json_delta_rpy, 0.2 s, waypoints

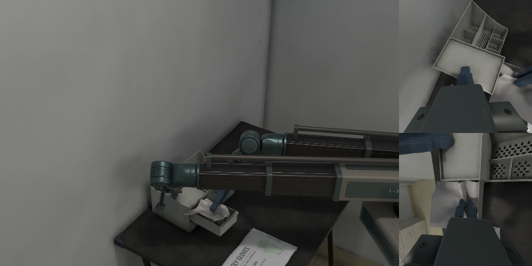R 294 705 93, -14 47 -87, 50 -73 -48, 7. L 369 819 113, 57 -23 -79, -37 -93 0, 0. Camera -949 1006 1244, 81 -16 -56, -20 -98 -1

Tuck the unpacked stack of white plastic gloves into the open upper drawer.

{"right": {"position": {"x": 8.6, "y": 5.9, "z": -10.2}, "rotation": {"roll": -5.3, "pitch": -2.0, "yaw": 1.1}}, "left": {"position": {"x": -0.4, "y": 0.0, "z": -2.2}, "rotation": {"roll": 0.1, "pitch": 0.5, "yaw": 0.0}}}
